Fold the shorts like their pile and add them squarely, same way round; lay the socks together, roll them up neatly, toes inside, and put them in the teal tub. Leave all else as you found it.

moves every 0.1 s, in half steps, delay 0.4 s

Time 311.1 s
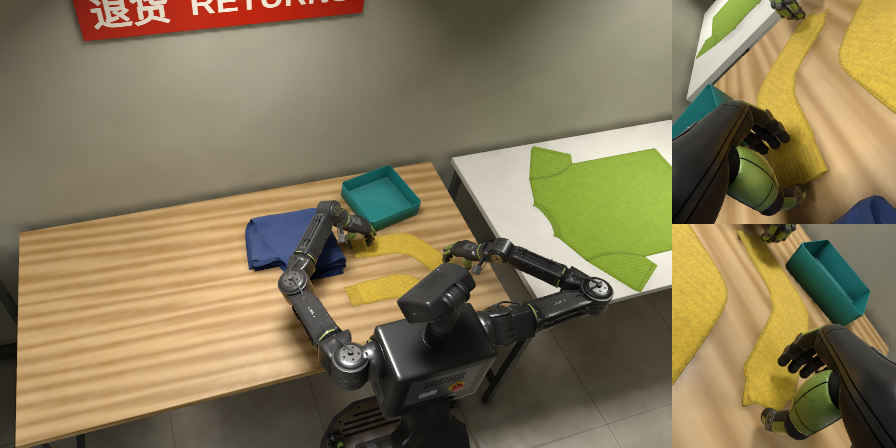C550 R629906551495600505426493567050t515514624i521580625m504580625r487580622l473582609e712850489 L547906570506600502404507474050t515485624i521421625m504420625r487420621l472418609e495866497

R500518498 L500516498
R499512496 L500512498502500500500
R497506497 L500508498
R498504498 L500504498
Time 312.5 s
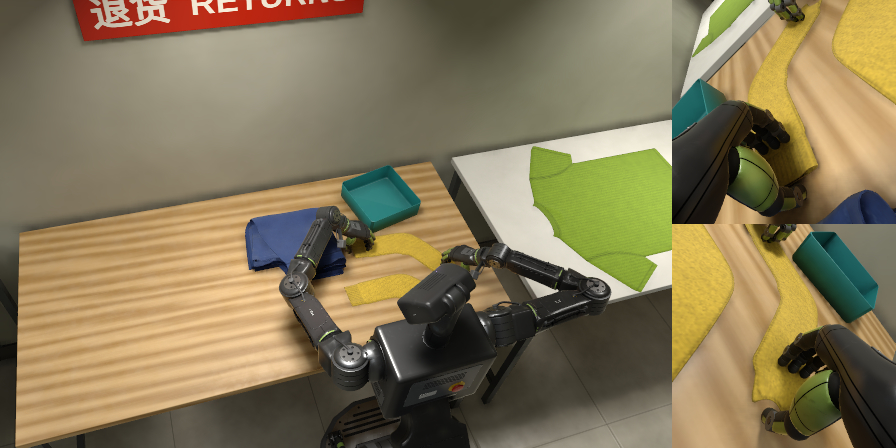C550 R629912551495600505426493567050t515514624i521580625m504580625r487580622l473582609e711852490 L547912570507600502404507475050t515486624i521421625m504420625r487420621l472418609e496870496

R500502498
hold
Lt500500501
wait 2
L500506498500500500500t499501500
R498504498498500498500 L500506498499500504500
Rt501499499
hold
R498502498t501503499i500499500m500499500r500494500l500494500 L498502498500500500500t500497500i500501500m500501500r500506500l500506500
Rt501508500i500496500m500498500 L500504498t500492499i500504500m500502500
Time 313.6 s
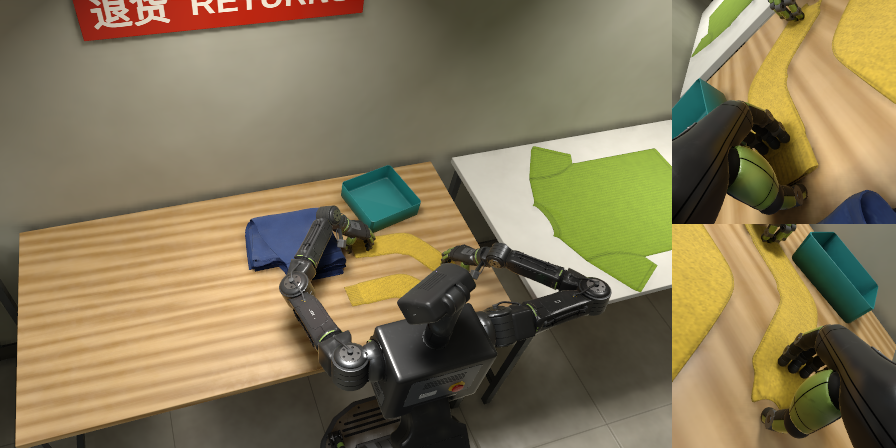C550 R629912551495600504426494567050t515515625i521580625m504580625r488580622l473582609e711852490 L547912570506600502404506474050t515486625i521421625m504420625r487420621l472418609e496870496

R496500501t501516498i500492499m500496499 L502504500t501486498i500507499m500504499
Rt502525496i499488499m500493499r500498500l500498500 L504502499t501477496i500511499m500506499r500502500l500502500
R497500503i500490499m500493499r500497500l500497500 L504502499i500510499m500507499r500503500l500503500
R496500501t501510498i500492499m500493500r500494500l500495500 Lt500492498m500506499r500505500l500505500
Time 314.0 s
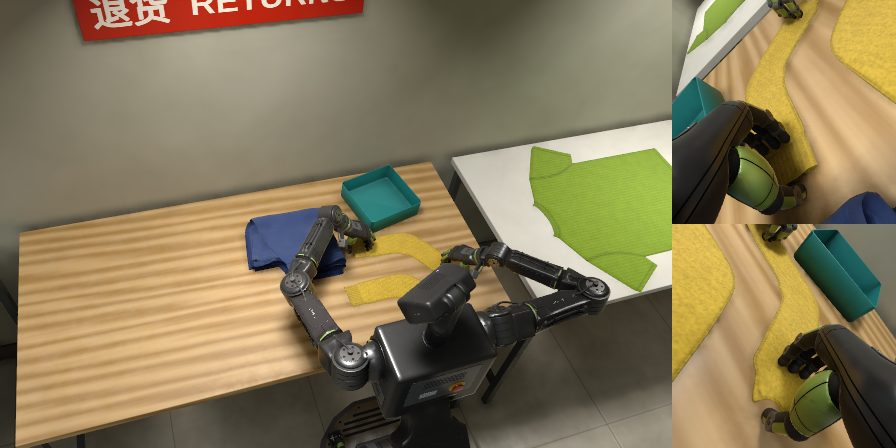C550 R629912551496600503426495567050t515514624i521580625m504580625r487579622l472581610e711853491 L547913570504600501403504475050t515485625i521421625m504420625r487422621l472419610e497869497

R496500499t499497501i500498500r500493500l500493500 L502502498t500500501m500505500r500507500l500507500
R496502499t499492503i500501501r500493500l500493500 L502502498t500504501r500506500l500506500
R496504501t499492503r500497500l500496500 L502502500t500504502i500500501
R496504501t499492502i500503501m500501501r500501500l500501500 L502502500t500506502i500498501m500500501r500499500l500499500
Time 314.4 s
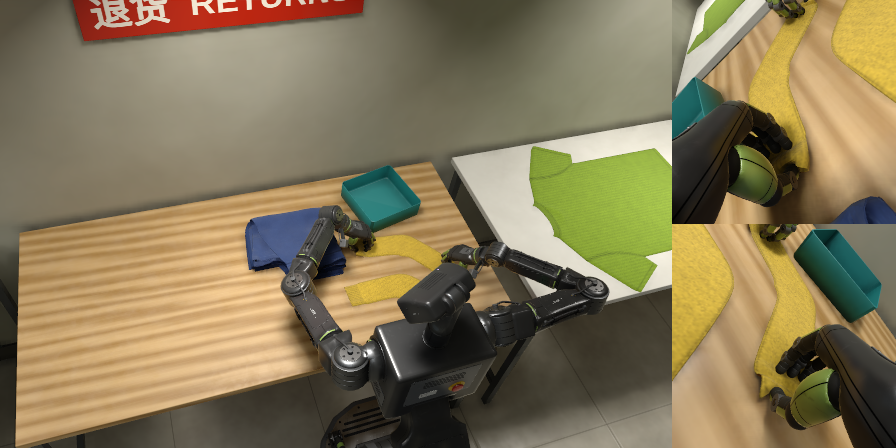C550 R629913552496600503426495567016t517538620i521567624m504572624r488573622l472575609e711853491 L548913571504600501403505475019t516464621i521432624m504428624r487428621l472425610e497870497

Rt499492502m500500501r500503500l500503500 L502504500t499509502i501496501m500500501r500497500l501497500
R498506500t499492502r500503500l500503500 L502504500t499510502i501495501
R498504500t500497501i500501500m500501500r500497500l500497500 Lt499503501i500499500r500504500l500504500
R498504500t500502500i500498500m500499500 L500506500t500497500i500503500
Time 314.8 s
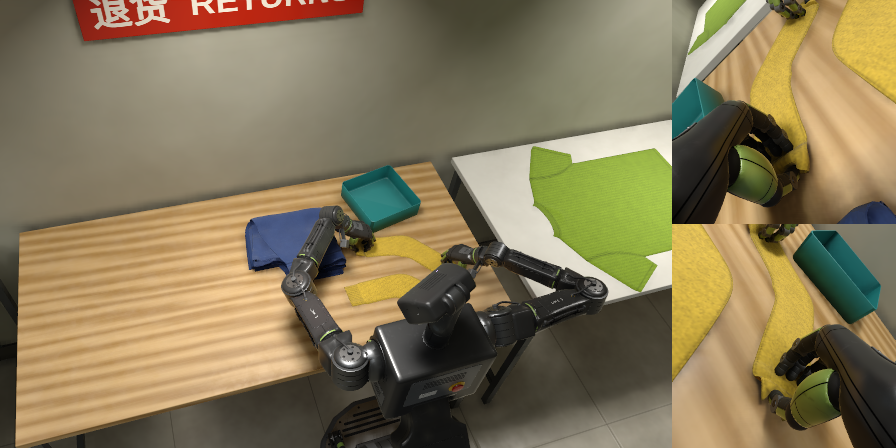C550 R628913552495600504426494567018t516534622i521566624m504568624r488566622l472568610e710854492 L549913571505600502403505475019t516467622i520435624m504431624r488434621l472432610e498870497

R498504500t501509498i500494499m500498499r500496500 L502506500t501489497i500507498m500502499
R496504501t501517495i500490498m500495499 Lt501481494i500511497m500505498
Rt502524491i500487496m500493498r500498500l500498500 L504504499t502476491i499513496m500507498
R496502501t502517493m500494499r500498500l500497500 Lr500501500l500501500
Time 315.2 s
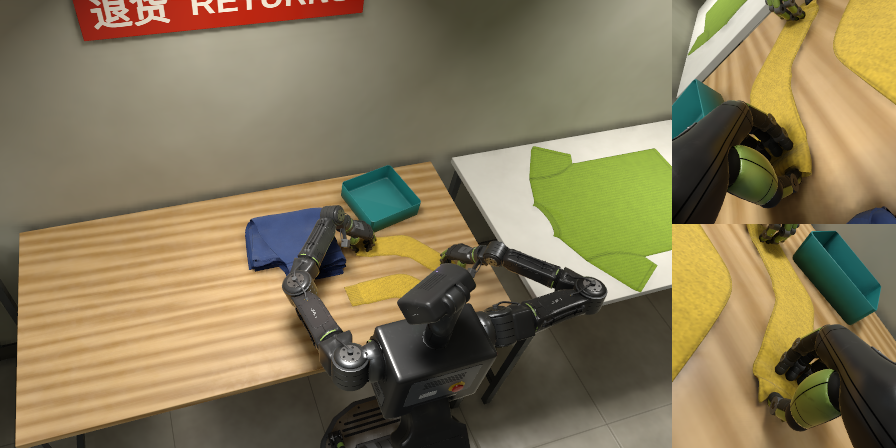C550 R627913552496600504426494567022t516531623i521568625m504569625r488567622l472568610e710855493 L550913571505600502403505474024t516470623i521432625m504431625r487434621l472432610e498870498

Rt502512495i499491497m500495499r500497500l500497500 L502502498t502486493i499510497m500505499r500502500l500502500
R498502500t501510496r500497500l500497500 L502502500t502486494i500511497r500503500l500503500
R496502501t502513494i499489497m500496499r500497500 L504502499t502485493i500512497m500504500
Rm500496499r500497500l500498500 L504504499m500503500r500502500l500503500
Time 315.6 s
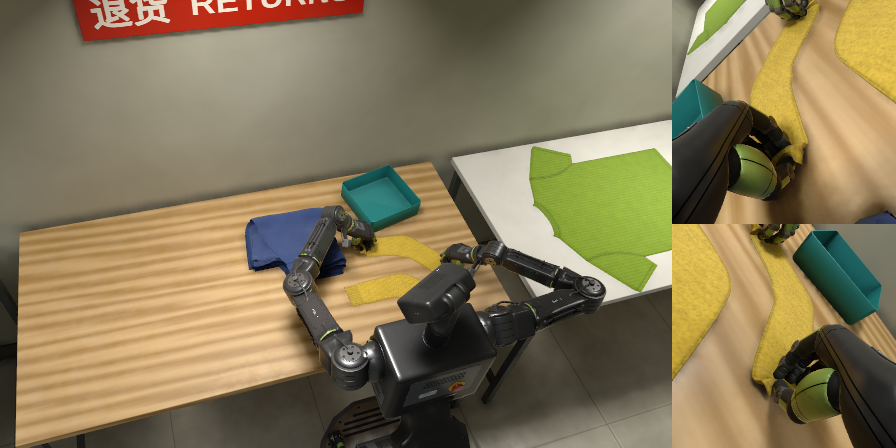C550 R627913553495600504426494567001t516546619i521559623m504564624r488564622l472566610e710856493 L550913571505600501403505474003t517456619i521440623m504436623r488437621l472434610e499870498

R498504502t502515493i500487496m500495499l500498500 L504504499t502483492i499513496m500504500r500503500
R497504503r500498500l500498500 Li499513496m500503499l501503500
Rt503517492i500486495m500496499l500498500 L502504500t502481491i500514495m500503499r500502500
R496504501t503517492m500496499r500498500l500498500 L504506499i500515495m500504499r500502500l500502500
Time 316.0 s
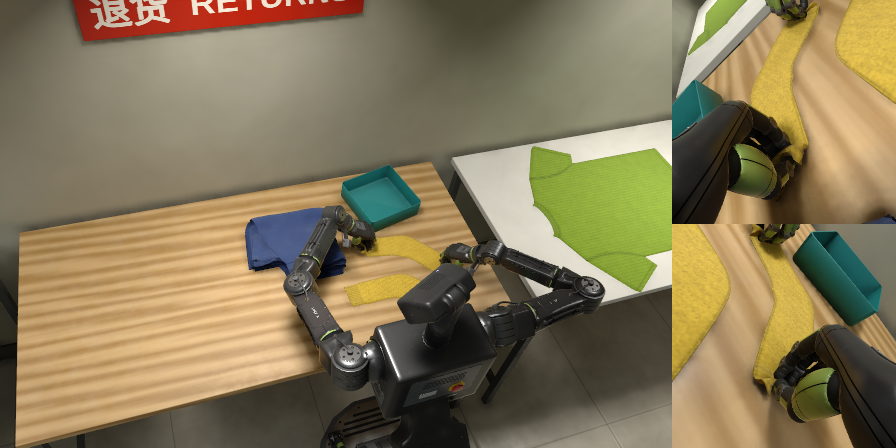C550 R626913553495600504426494567000t516547619i520559624m504560623r488560622l472562610e709856494 L551913571505600502403505474000t517455620i521441624m504441623r488439621l472437610e499870498

R496504501i499485495 L504506499t502480491
R496504501t503517491m501496498r500498500l500498500 L504504499t502480490i499516495l500501500
Rt503518491i499484494m501495498 Li499516494m500504498r500502500l500502500
Lt502479489i499517494
